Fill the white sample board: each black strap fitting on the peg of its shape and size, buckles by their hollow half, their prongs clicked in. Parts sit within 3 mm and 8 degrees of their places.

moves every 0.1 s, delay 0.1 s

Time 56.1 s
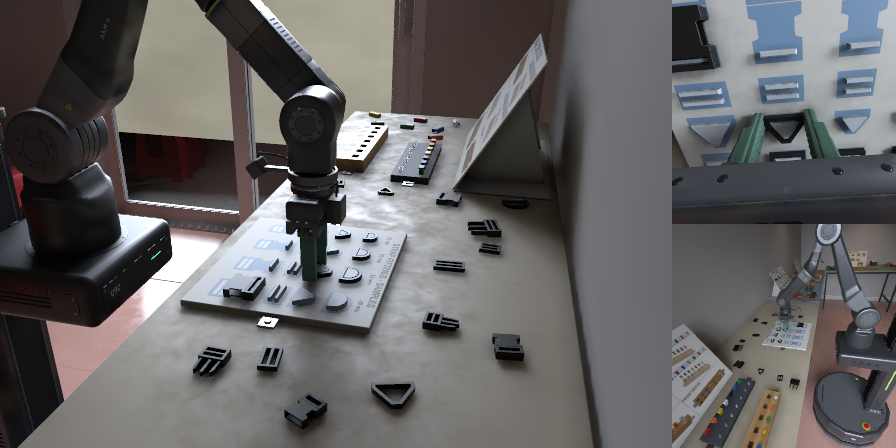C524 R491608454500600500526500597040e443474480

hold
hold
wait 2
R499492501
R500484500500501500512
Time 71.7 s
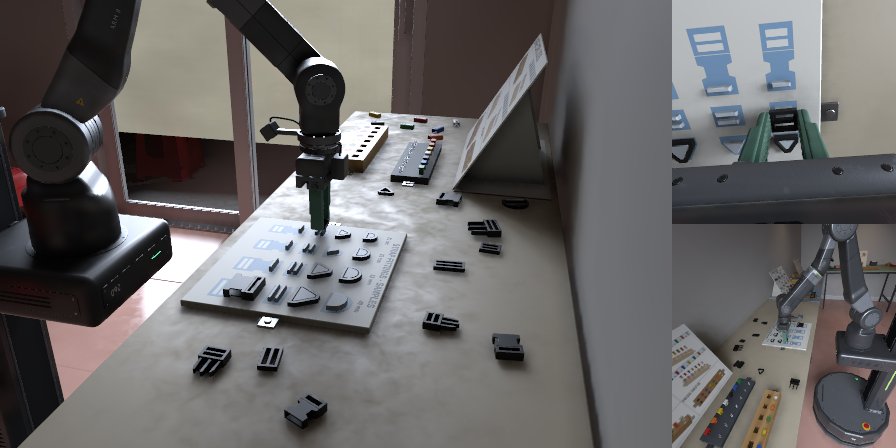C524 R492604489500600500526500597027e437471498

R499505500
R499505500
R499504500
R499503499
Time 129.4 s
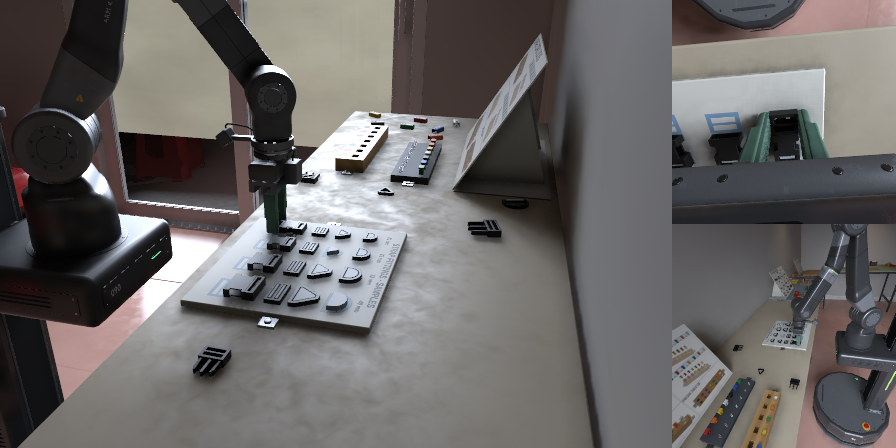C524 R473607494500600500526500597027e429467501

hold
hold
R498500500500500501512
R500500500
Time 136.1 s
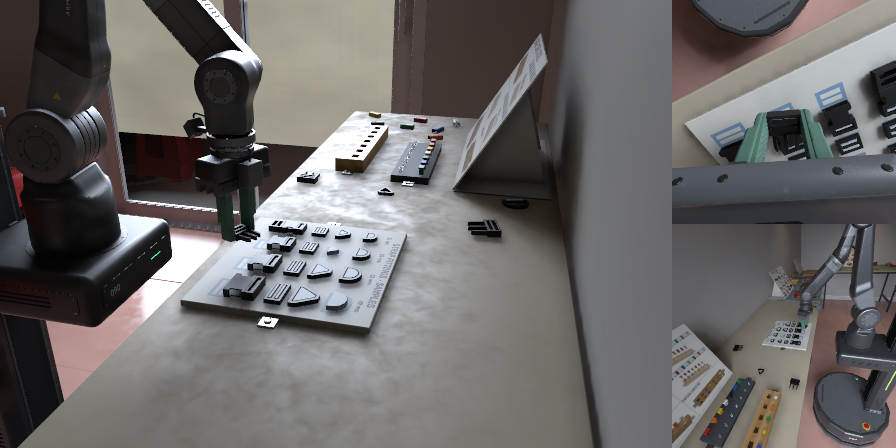C524 R461598468500600499553501585032e415462488

R499514532501478500500
R500514519501487500500
R500512508501494500500
R500508502
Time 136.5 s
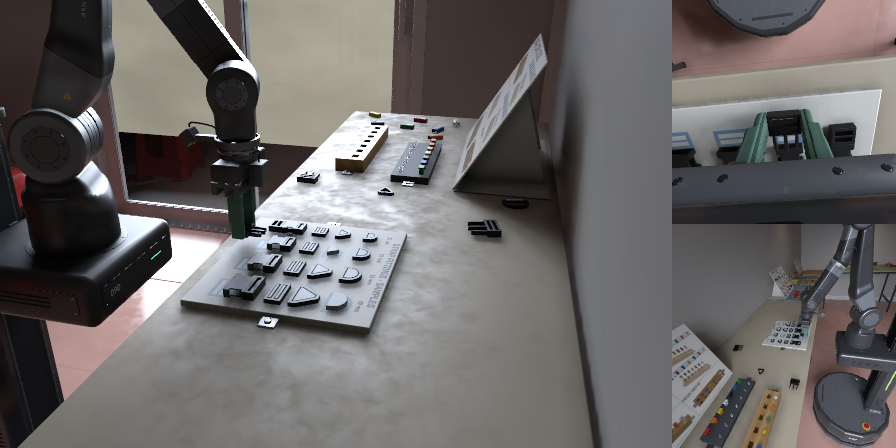C524 R461604481500600500527500596032e419463494

R500504500
hold
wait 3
R500500499
hold
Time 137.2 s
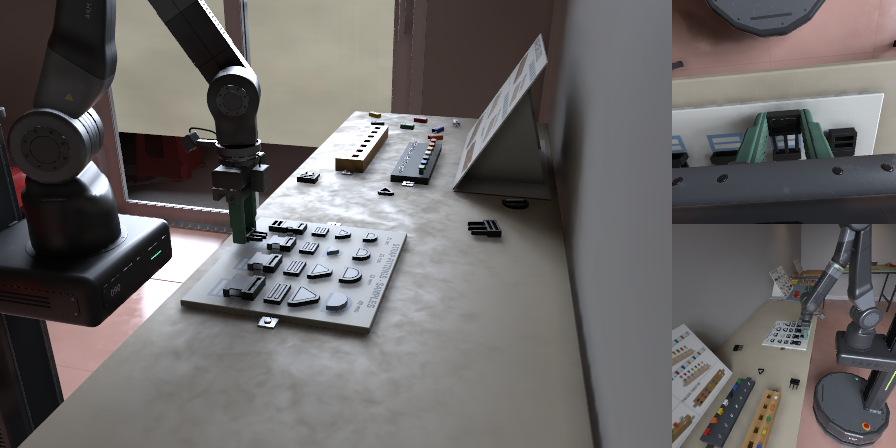C524 R461606481500600500526500597032e422464494

hold
hold
R500503499
R501506499
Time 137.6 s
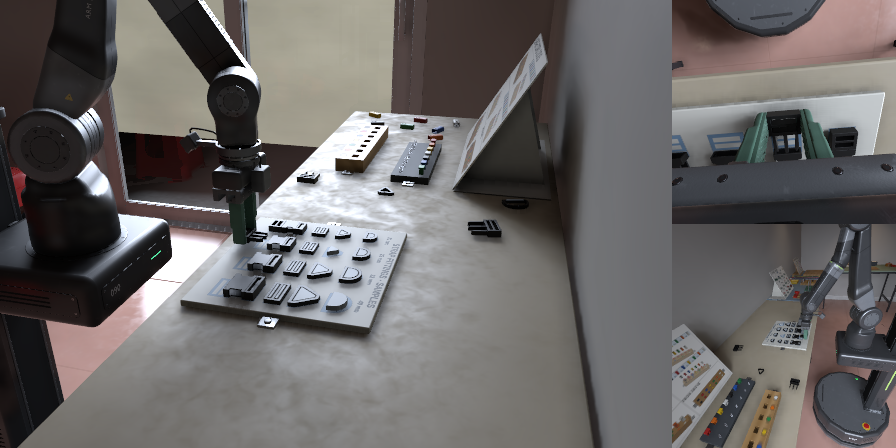C524 R462606480500600500526500597032e422464494

R503505499
R505502499
R507500498
R509500497
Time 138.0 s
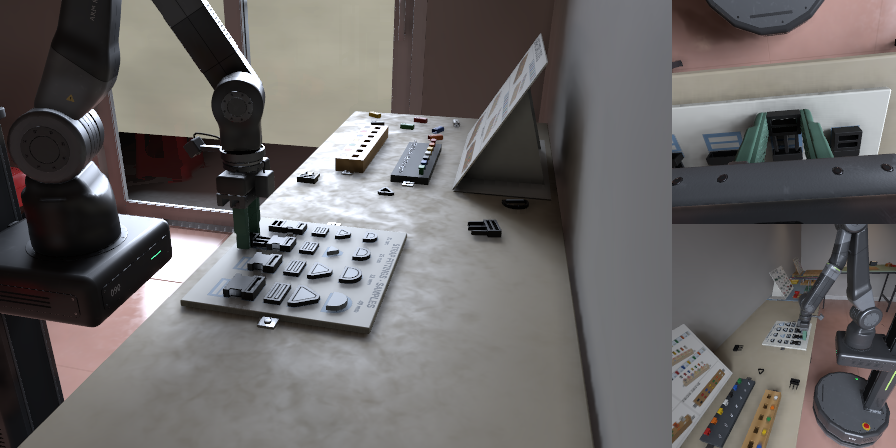C524 R463608480500600500526500596032e426465494

R509500497
R509500497
R509500497
R508500498
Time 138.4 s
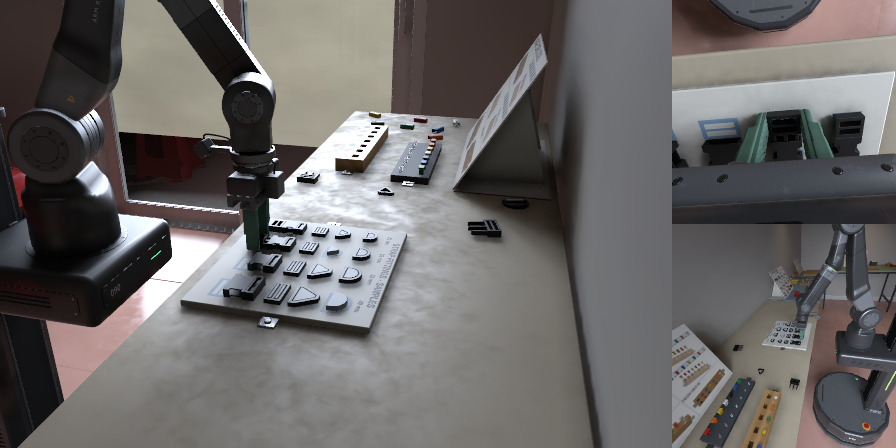C524 R467608479500600500526500597032e428466493

R505500499
R503500499
R499500500
R495500501
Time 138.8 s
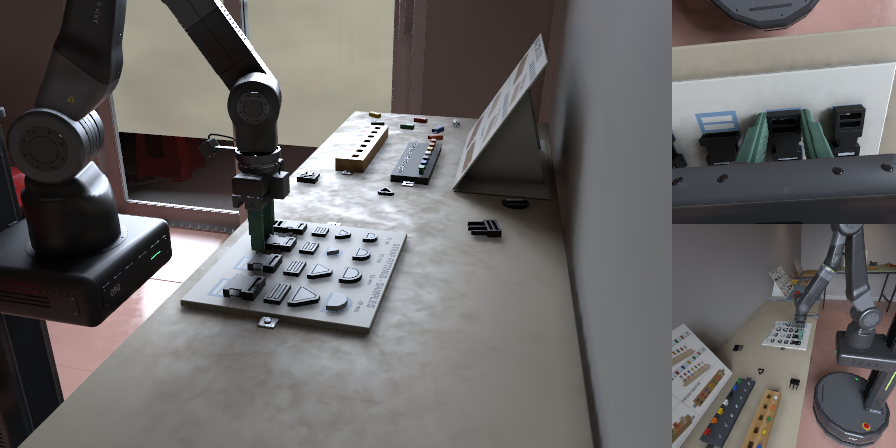C524 R469608478500600500526500597032e429467493

R495500501
hold
hold
R498500500500500501512
R500500500
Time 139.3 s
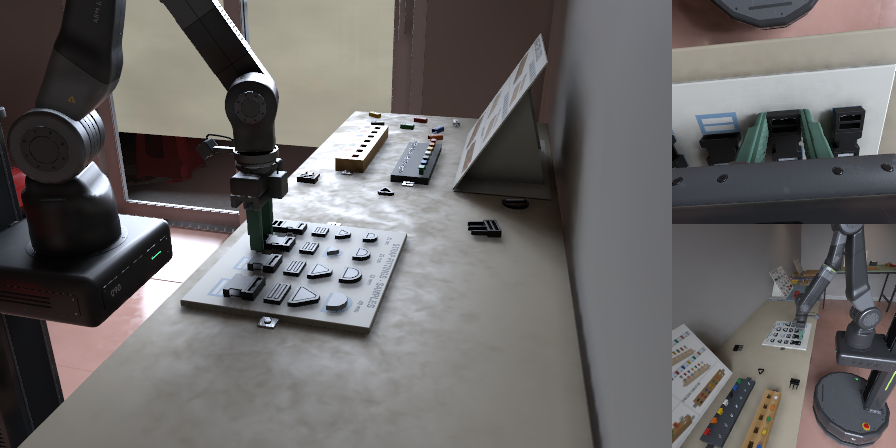C524 R469608479501600500526500597032e428466493

hold
hold
hold
hold
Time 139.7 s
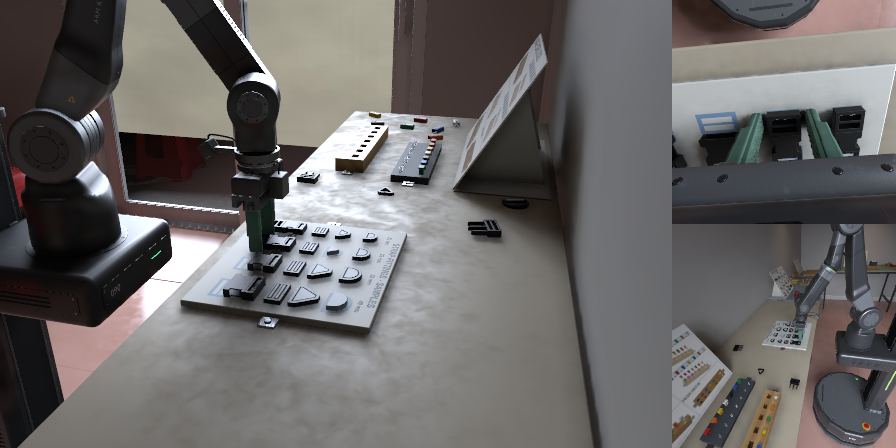C524 R469608479500600500526500597044e429467493

hold
R500492499
R500484500500499500511
R500481507500496500500
R502482515500491500500
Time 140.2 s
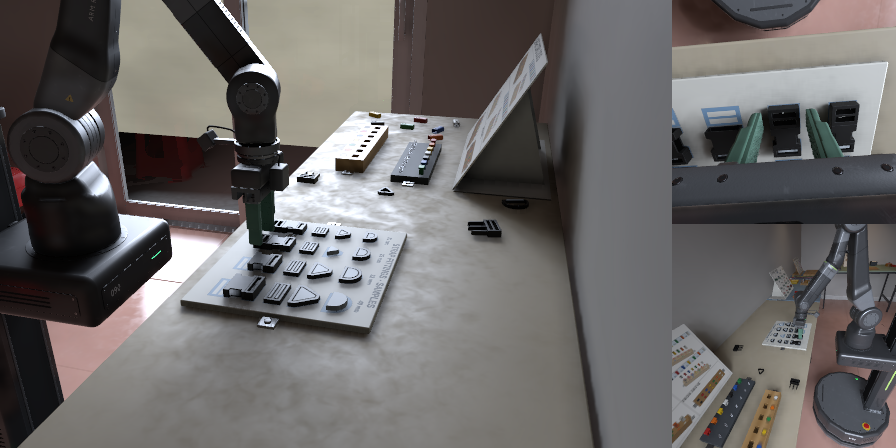C524 R469603479500600500525500597044e425465493

R505484528500482500500
R507488541500474500500
R509493552500469500500
R511496558500466500500
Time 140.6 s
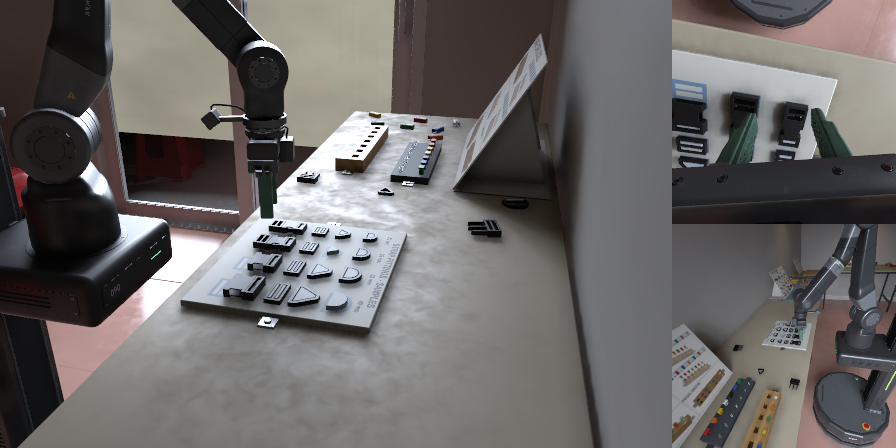C524 R471597493500600499494501600055e418463497

R512499561501465500500
R512500561501465500500
R511500561501466500500
R511500561501468500500
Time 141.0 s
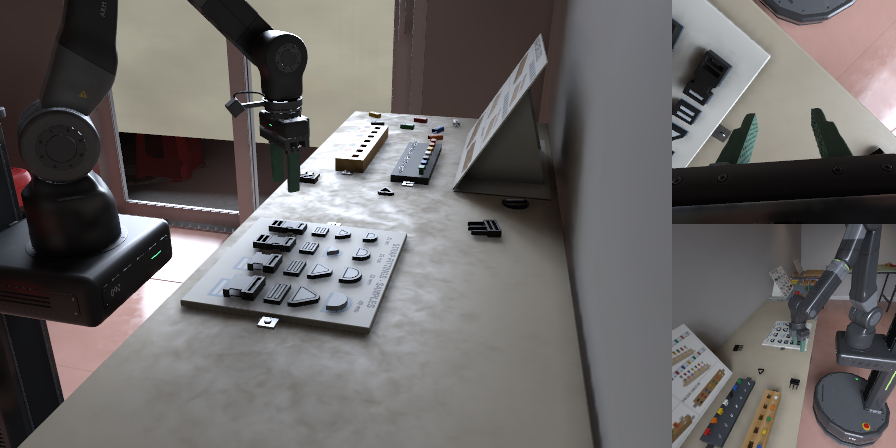C524 R476597520500600499444501583055e420465508

R511502561501469500500
R511504560501471500500
R510508555500474500500
R509512547501478500500
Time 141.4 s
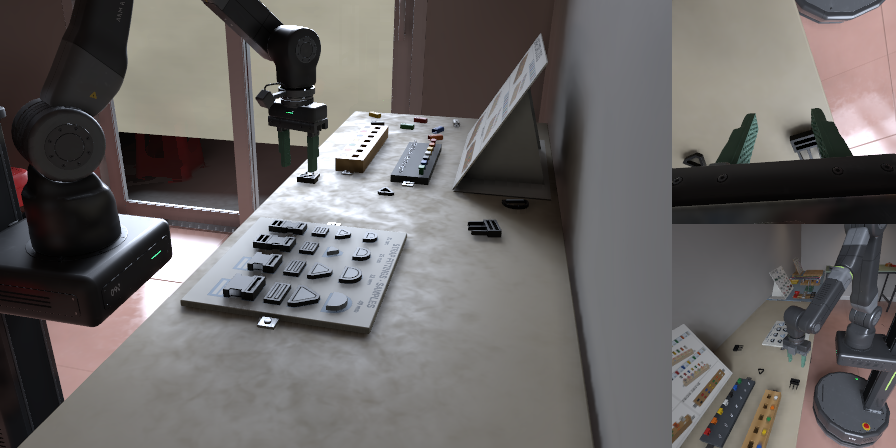C524 R481598547500600499413501550055e424469520

R507514532501485500500
R504513519501492500500
R501511508501496500500
R500508502
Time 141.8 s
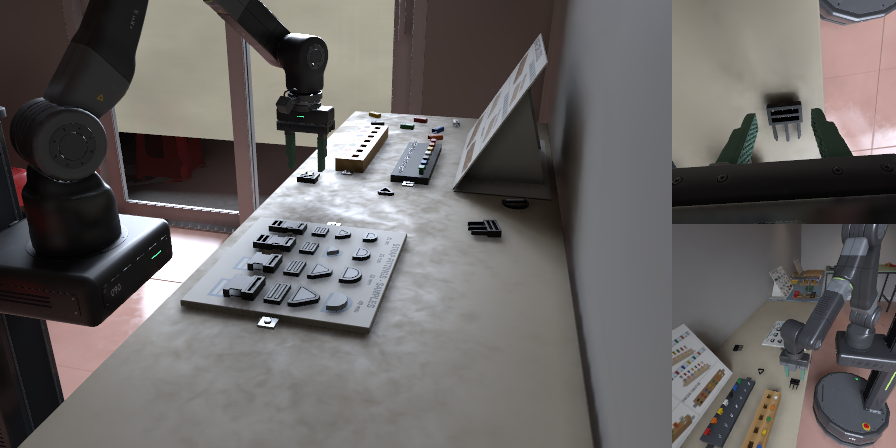C524 R483604560500600500405500532055e429475531

hold
hold
hold
hold
R500505499
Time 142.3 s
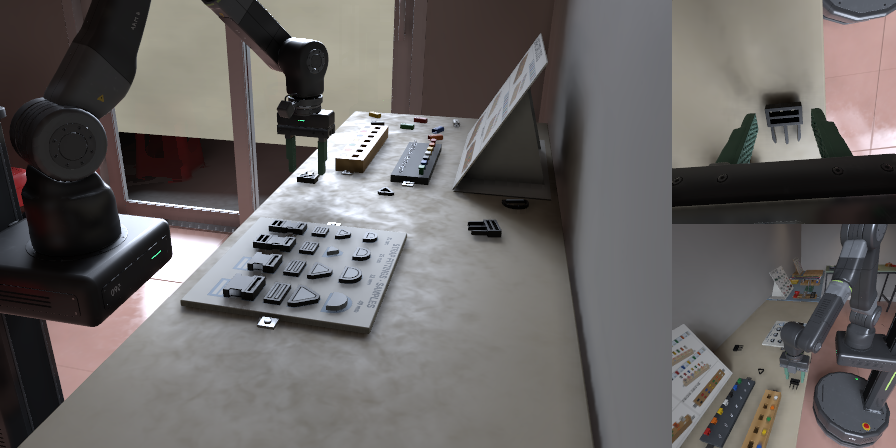C524 R483605560500600500405500531055e430476532

R500509499500499500500
R499510500
R499508500500500500473
R499505499
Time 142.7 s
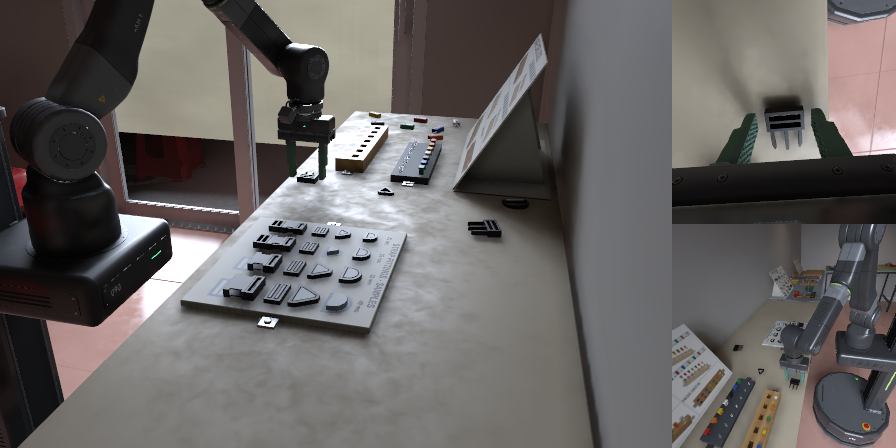C524 R483608560500600500405500531055e432477534

R499502499
hold
hold
hold
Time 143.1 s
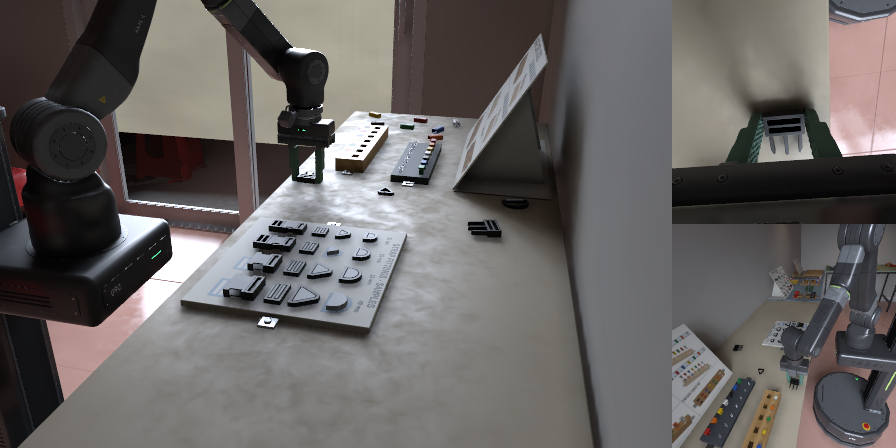C524 R483610560500600500405500531043e433478534

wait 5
R499499498
hold
hold
hold
R500492500
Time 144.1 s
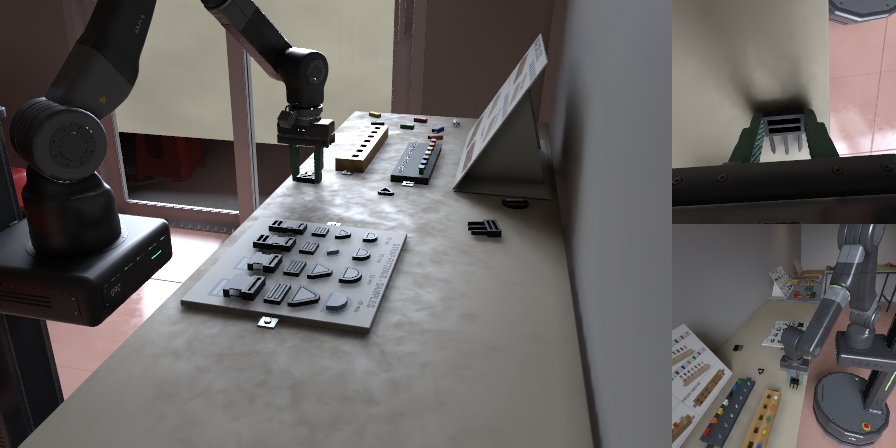C524 R483610559500600500405500531039e432478534

R499484499
R497478493500502500500
R495477484500505500500
R491480471500509500500
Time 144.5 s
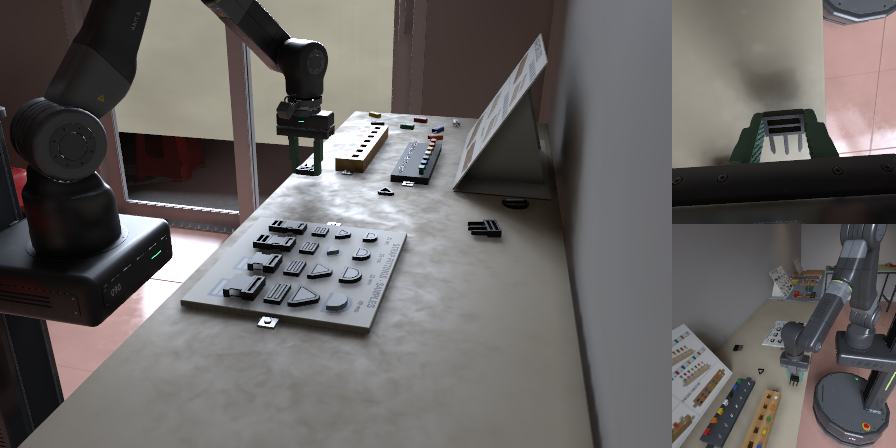C524 R483604558500600500405500532039e429475531

R487484458500514500500
R484489447500518500500
R482493440500521500500
R481497438499523500500
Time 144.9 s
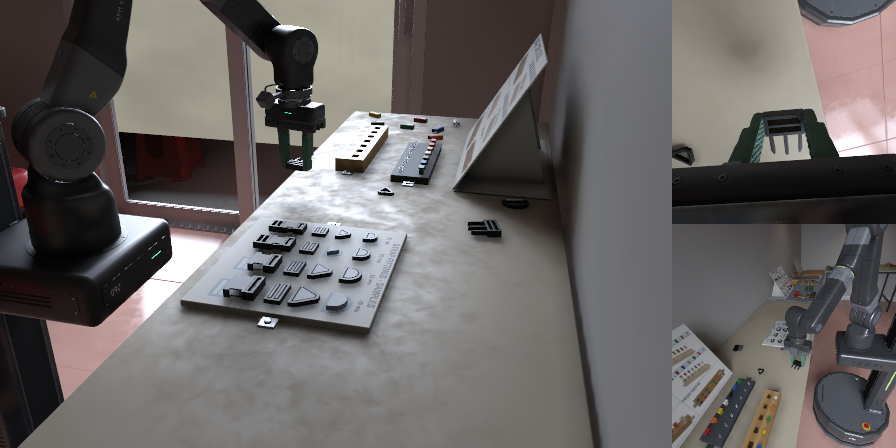C524 R478597541500600500414500550039e422468519

R481499438499524500500
R481500438499526500500
R481500437499528500500
R481500437499529500500
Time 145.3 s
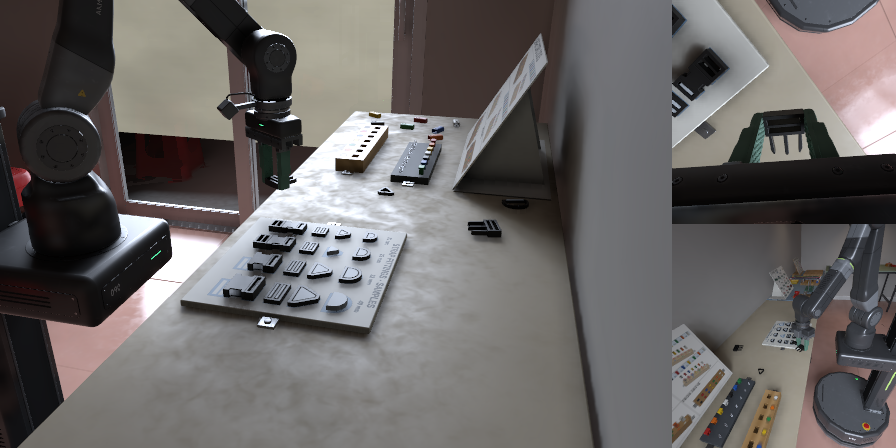C524 R470596514500600501438500578039e416463505

R482500438499531500500
R481502438499533500500
R482504438499533500500
R484508444499531500500
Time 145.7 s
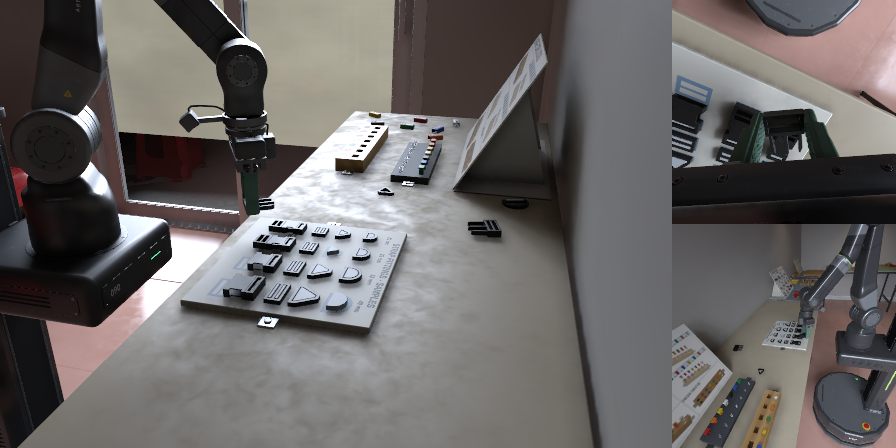C524 R462597487500600501481499598039e412461495

R486512452499528500500
R490514466499520500500
R494514479499512500500
R497512490
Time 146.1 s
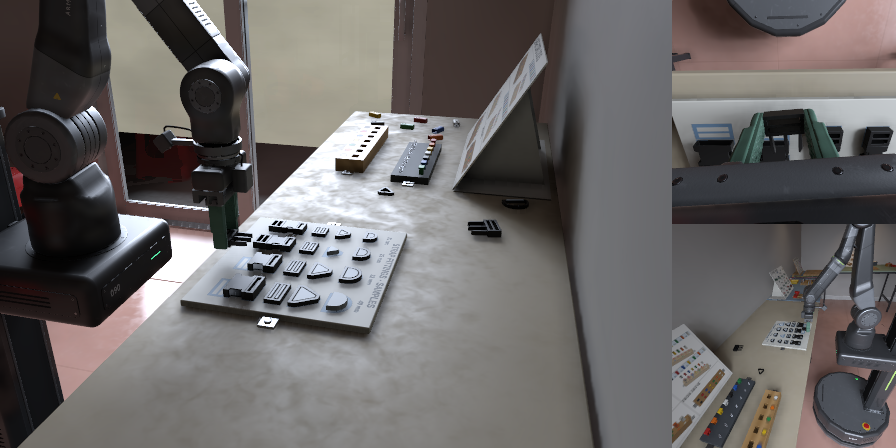C524 R456601467500600501518499598039e416462487

R499508497
R500504500
R500501501500501500500
hold
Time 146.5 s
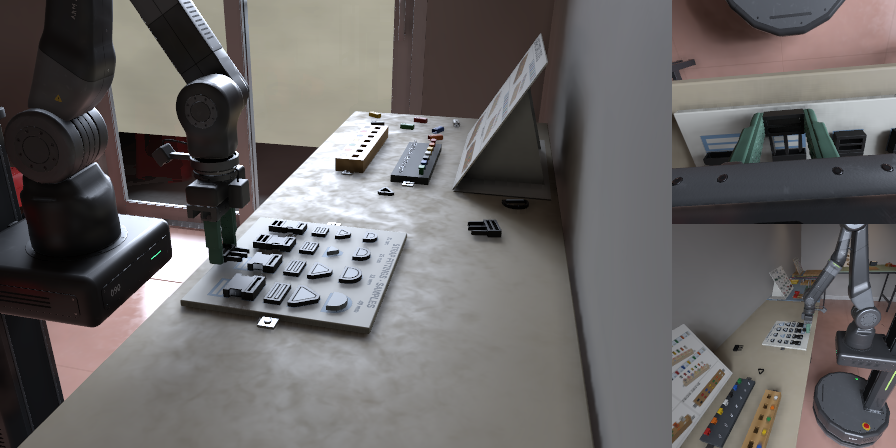C524 R455605463500600500525500597039e421464486

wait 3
R500500500
hold
R500500501
hold
hold
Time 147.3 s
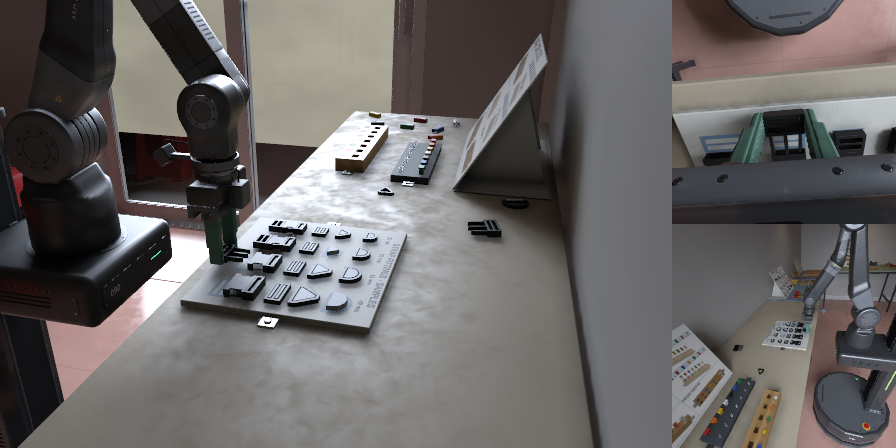C524 R456605464500600500526500597039e421464486

hold
R500503499
R502506499
R504505499
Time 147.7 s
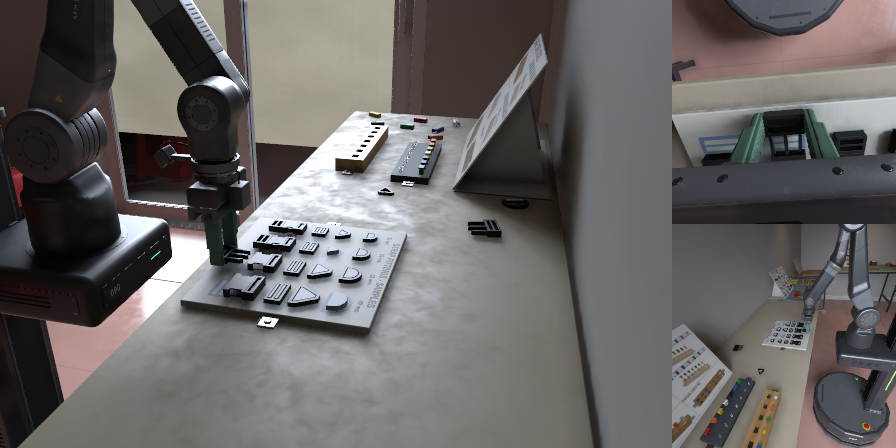C524 R456606464500600500526500597039e422464486

R505502499
R506500498
R509500498
R511500497
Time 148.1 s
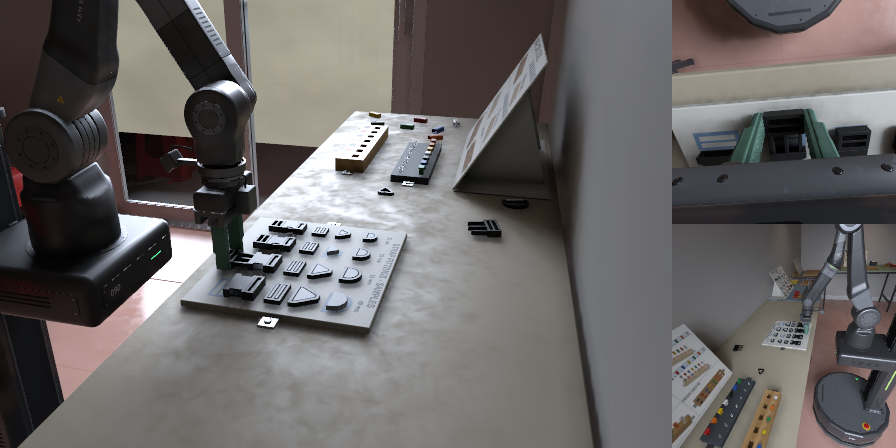C524 R458607463500600500526500597039e425465485

R511500497
R510500497
R508500498
R506500498
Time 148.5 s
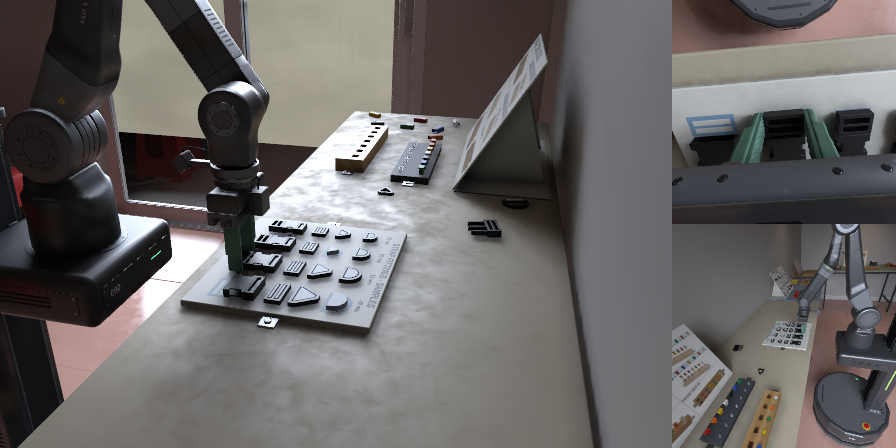C524 R463608462500600500526500597039e428466484

hold
R499500500
R495500501
hold
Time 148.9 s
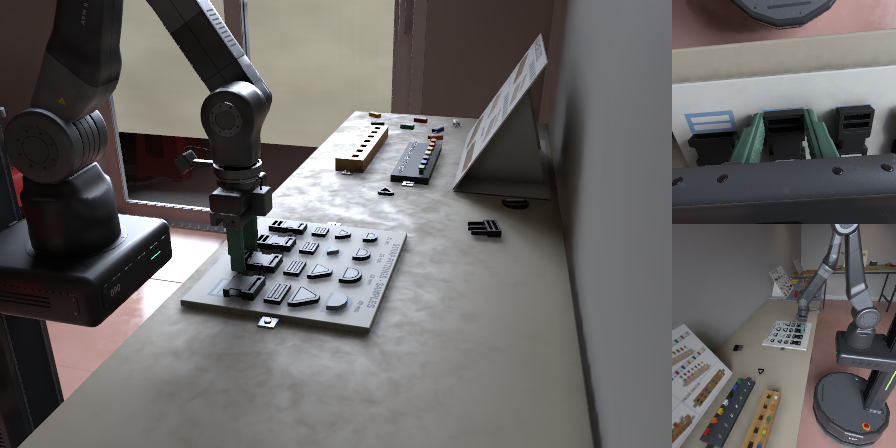C524 R464608462500600500526500597039e428467484

R496500501
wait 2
R498500500500499501512
R500500500
R500500500
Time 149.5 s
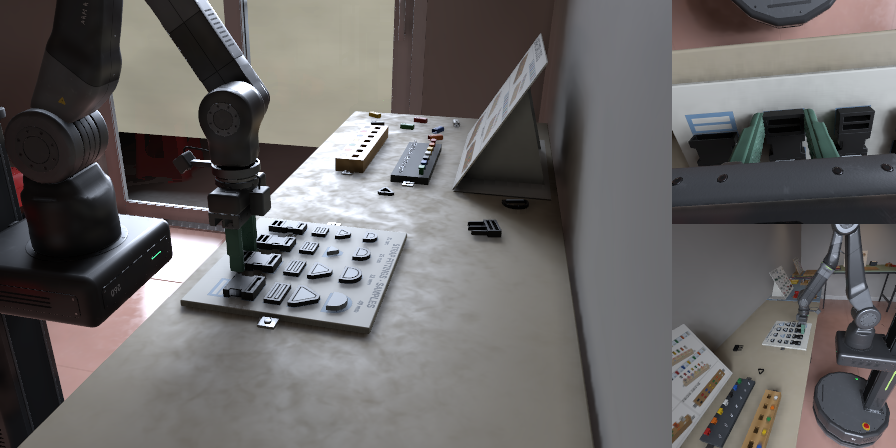C524 R463608462501600500526500597039e428466484

hold
hold
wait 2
R500492500
R500484500500501500497
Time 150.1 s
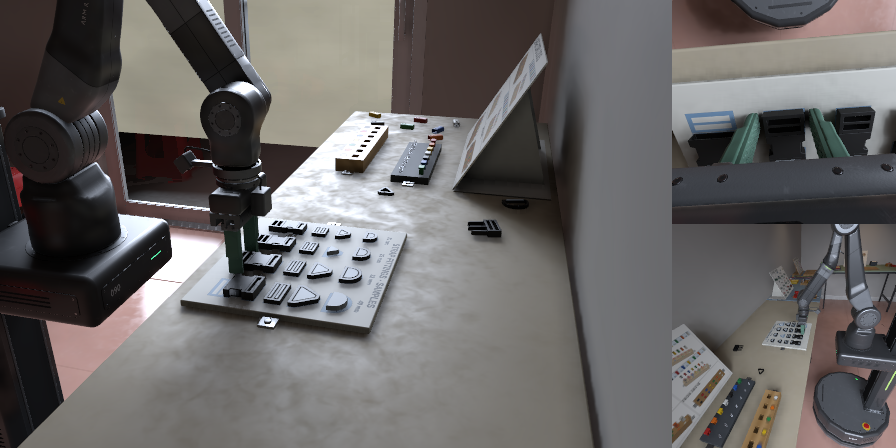C524 R464608462500600500525500597051e428467484

R502481502500505500500
R505482504500511500500
R512484506500521500500
R518487508500530500500
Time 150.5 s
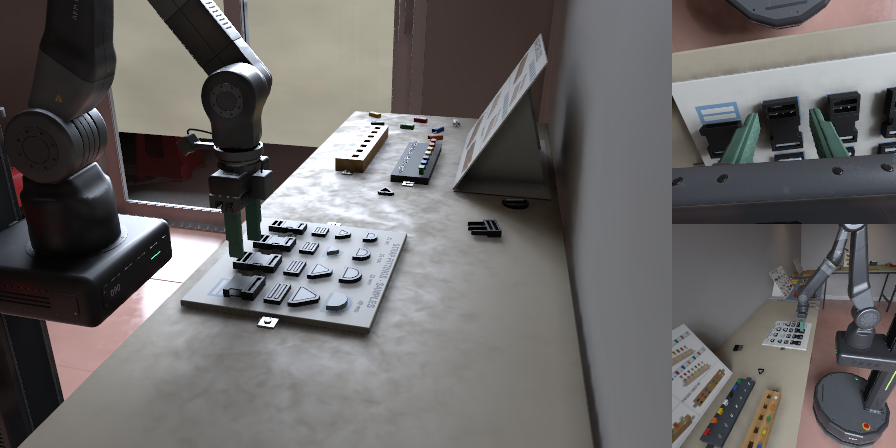C524 R465600462500600500533500594049e421464486

R523493511500537500500
R525497513500543500500
R526499513501545500500
R527499513501546499500
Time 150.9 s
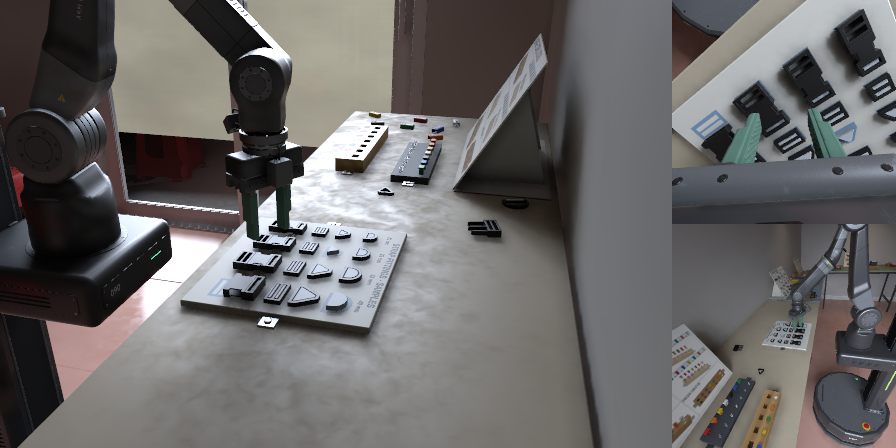C524 R473597466500600499572501569048e423464488

R527499513500546499500
R526500513500546500500
R526500513500547500500
R526500513500547499500
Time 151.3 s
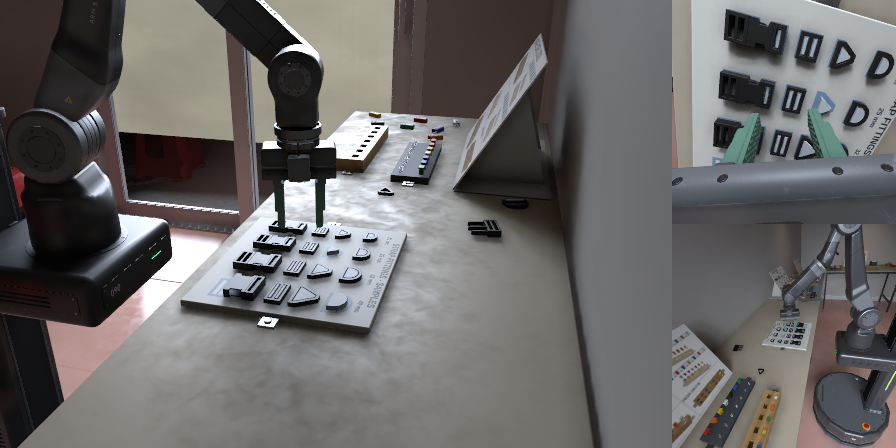C524 R486596473500600500600500498048e430467490

R526500513500547499500
R526501513500547499500
R524501511500543499500
R520501510501536500500
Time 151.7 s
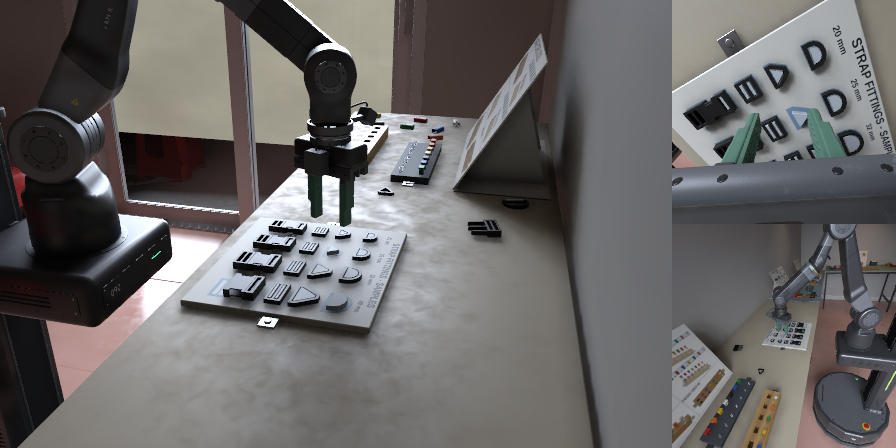C524 R498597479500600499573500432048e437470493

R513501507501526500500
R508501504500516499500
R502500501500507499500
R500500500
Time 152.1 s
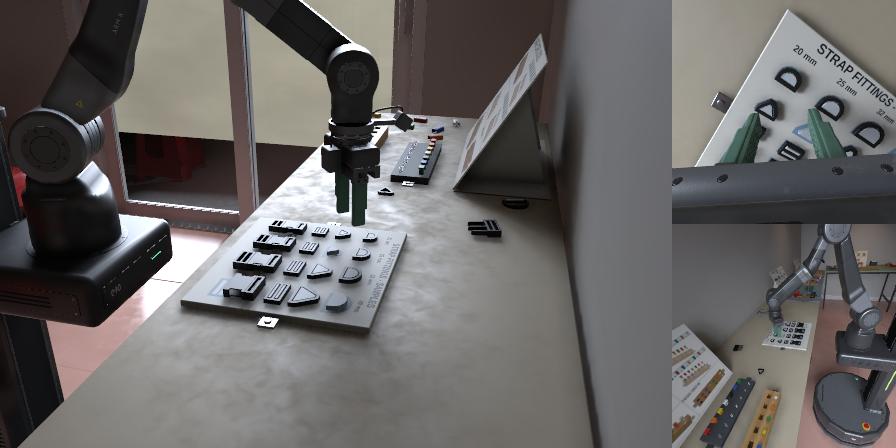C524 R505598482500600500540500408048e441473495

R499500500500500500500
hold
R499499500
B500507500
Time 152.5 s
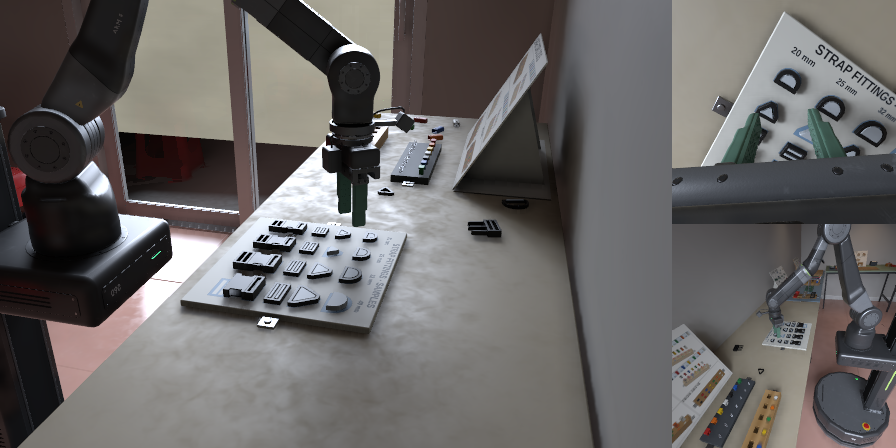C524 R505598482500600500538500408048e442473495

B501518500
B502531500
B503543500
B504552500
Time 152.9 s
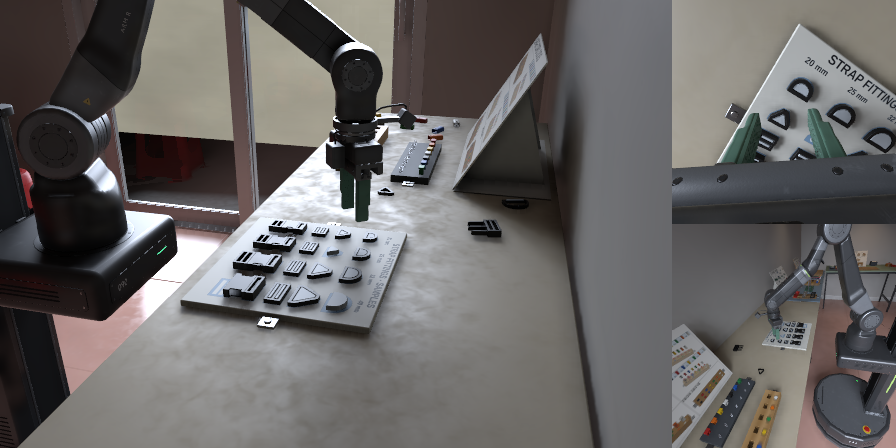C524 R507598489500600500538500408048e444473502

B504558500
B504561500
B504562500
B503560500
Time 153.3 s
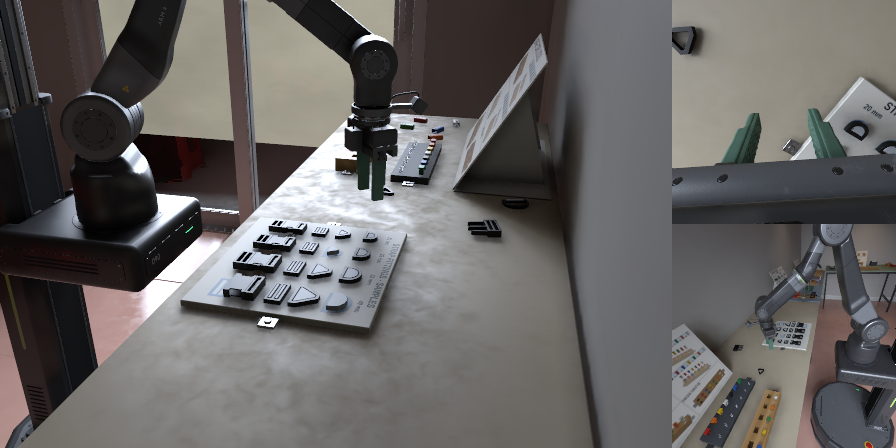C524 R514598509500600500538500408048e452473525

B503555499
B503547499
B503537500
B502526501
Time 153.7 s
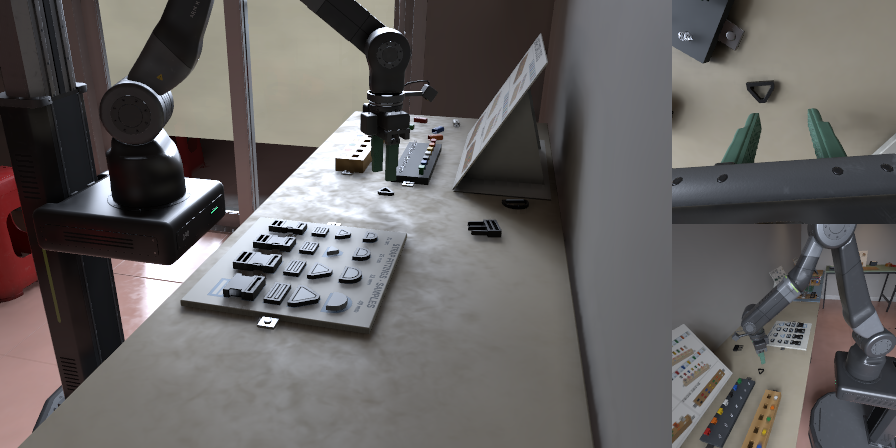C524 R523598536500600500538500408048e459473548

B501513500
hold
hold
hold
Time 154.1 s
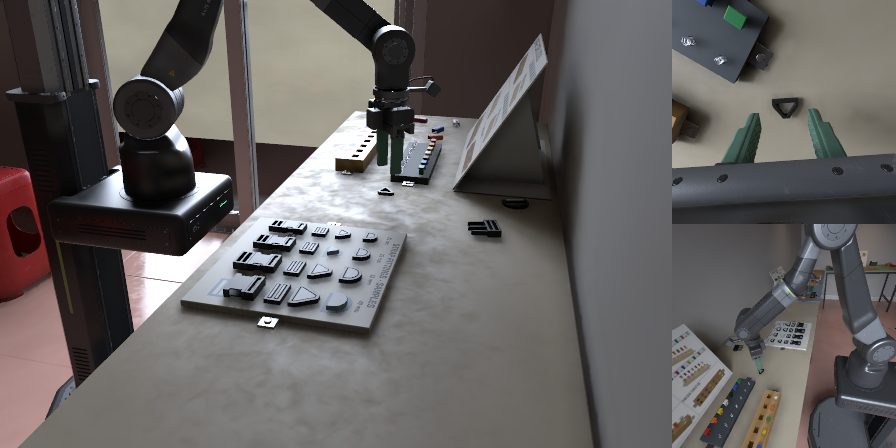C524 R525598543500600500538500408048e461473555

hold
hold
hold
R499510500500501500500
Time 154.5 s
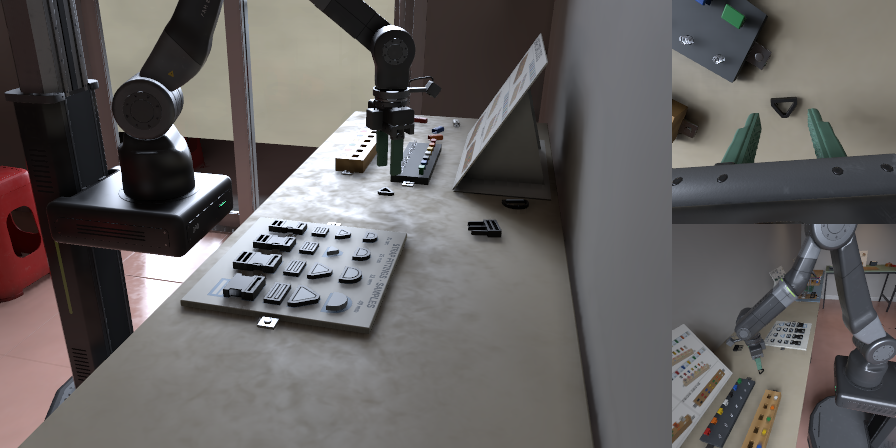C524 R525598543500600500538500408048e461473555

R499520500500502500500
R500522500
R499519500
R499514500
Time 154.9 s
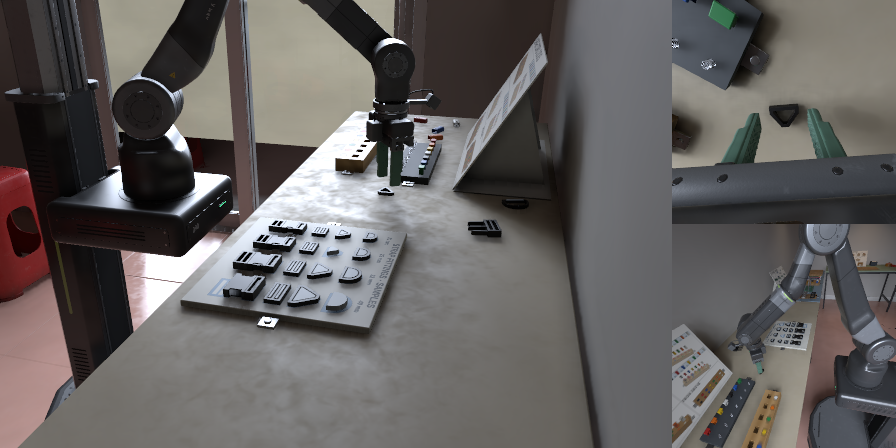C524 R525605543500600500536500407048e466476555

R499509500500500499474
R499505500
R499502500
hold
